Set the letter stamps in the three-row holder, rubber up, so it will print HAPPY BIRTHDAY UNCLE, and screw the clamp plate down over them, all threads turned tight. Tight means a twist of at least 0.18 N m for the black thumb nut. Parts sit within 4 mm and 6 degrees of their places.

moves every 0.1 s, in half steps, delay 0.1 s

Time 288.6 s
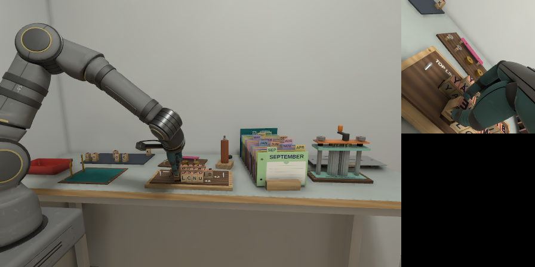C510 R479560415501598518511482598007t513524604i513550605m505537554e414475379

hold
R504502500498504500500
R508506501498506500500
R510508501
R506508500
R504504498496500500500
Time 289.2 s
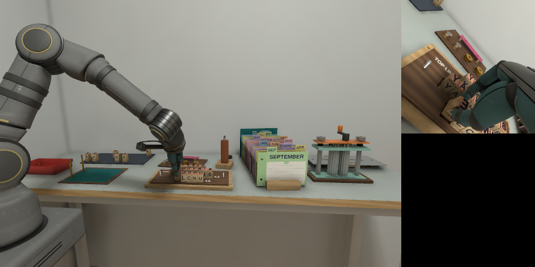C510 R480561415502598517513482598007t513524604i513550605m505537554e414475379

R500502498492500501500
R502504502484500503500
R502506506478500502500
R501510510476500502500
R503508510480500501500
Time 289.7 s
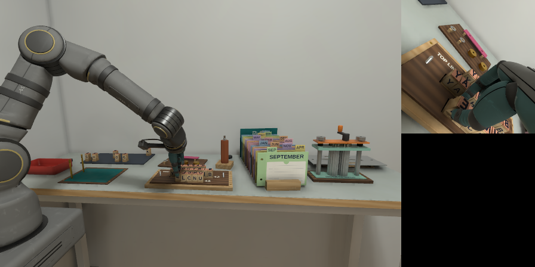C510 R480562415501600509513491599007t513525604i513551605m505537554e414476381

R501506508488500501500
R502502504
hold
hold
Rt501506499i501495499
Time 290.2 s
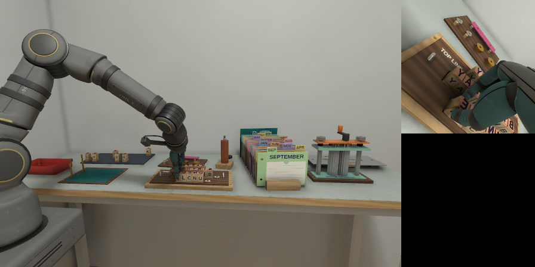C510 R480563416500600500513500599007t513524604i513551606m505537554e413477383

R500500500t500502500i500498500
Rt500499500i500501500
Rt500499500
Rt500498500i500502500
R500500500t500498500i500502500
hold
Ri500503500m500499502
Rt500501500m500498504
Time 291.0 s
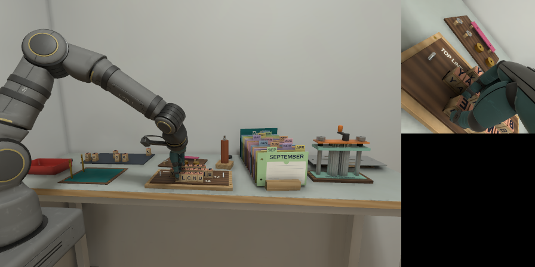C510 R480563416500600500513500599012t513522604i513554606m505537554e413476383

Rm500500506
Rm500500505
R500500500m500501503
R500500498m500500502
R500498498
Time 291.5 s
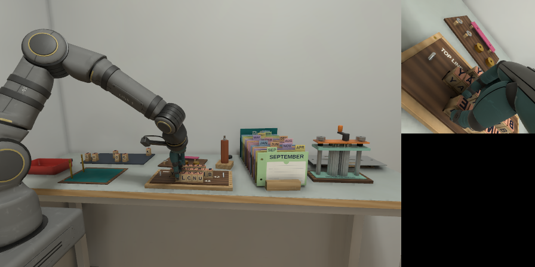C510 R480563416500600500513500599011t513522604i513556606m505536561e413476383

R500494498m500500501
R500478500
R500460502m500500501
R500448502
R500448500
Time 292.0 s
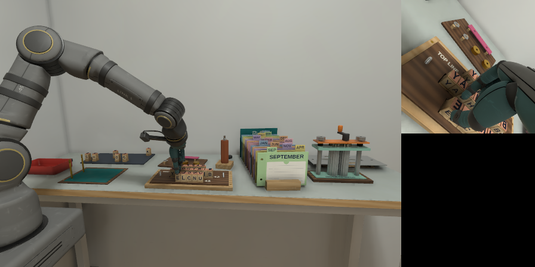C510 R480559416500600500513500599011t513523604i513556606m505536562e412475381

R500464500
hold
hold
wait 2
Rt500496501i500505501m500500504
Rt500487502i500516502m499504519
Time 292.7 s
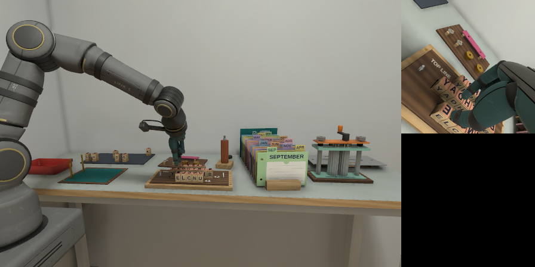C510 R480553416500600500513500599011t513523604i513556606m505536562e410473378

Rt500476501i500525500m498523536
Rt500473498i504524498m498544537
Rt500479497i505517497m499544522
Rm500528507
Rm500516500
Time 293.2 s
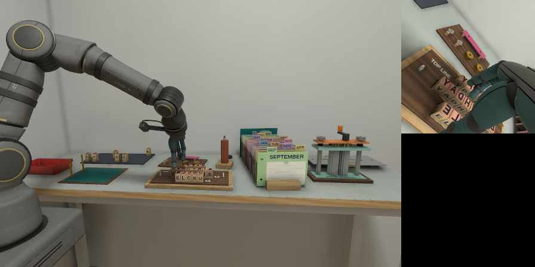C510 R480553416500600500513500599073t513494605i516585605m503574606e410473378

hold
hold
hold
hold
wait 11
R500470502500500502500t500508501i500494501m500497499e492498497
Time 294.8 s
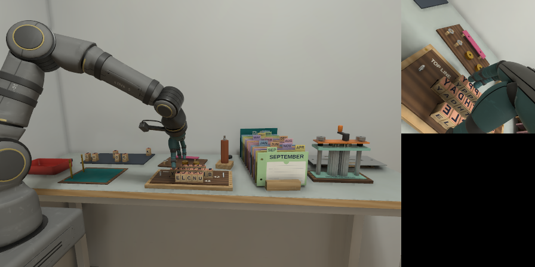C510 R480553416500600500513500599081t513489603i518589604m503590606e410473378

R502440502t500513501i500488501m500492499e485492489
R502406502500500504500t500514501i500486501m500488500
R500390504501500508500t500507500i500495500m500488500
R497386520501498510500t500504500i500496500m500494500
R493400544501498510500t500502500i500499500m501500500
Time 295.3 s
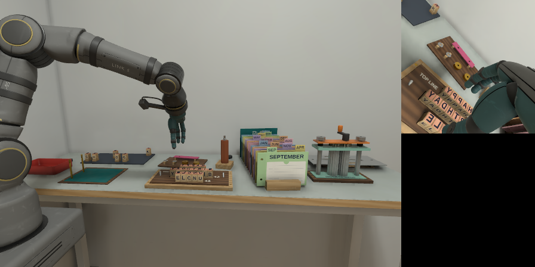C510 R480535416496600500513500599060t513504604i518576605m503576605e407471375

R486436579501498510500i500498500m500498500
R480472607501498512500
R477494623503498512500
R477500625503498512500
R475502625503500512500e516540563
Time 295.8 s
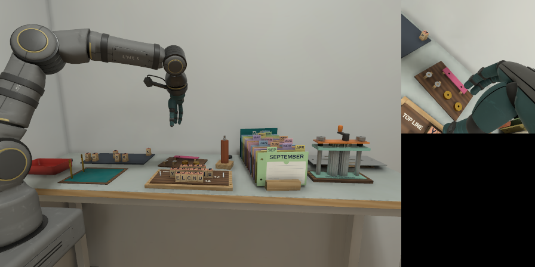C510 R476524437487599501511501599056t513505604i518574605m503574605e409474381

R475502625503500512500
R475502627503500510500
R477500621503498508500
R479500605502498506500
R484500583502500504500
